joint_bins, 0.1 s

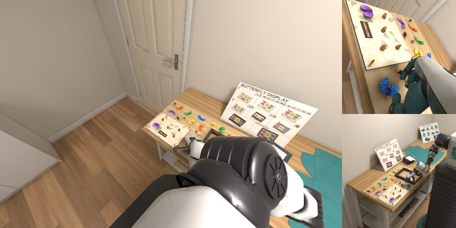R joints -49 28 129 -18 -62 72, 198 -364 61, 0 0 -100, 74 -67 0, 18, tips 17 24 106, 17 70 107, 6 44 74, -10 40 66, -22 39 59. Torso joints 439. Base. Head -46 49. Camera 43 -61 739, 46 -47 -75, -72 -70 0

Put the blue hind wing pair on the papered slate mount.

131 121 121 124 132 125 49 128 128 128 128 128 128 128 128 128 128 128 128 128 128 128 128 128 128 128 128 128
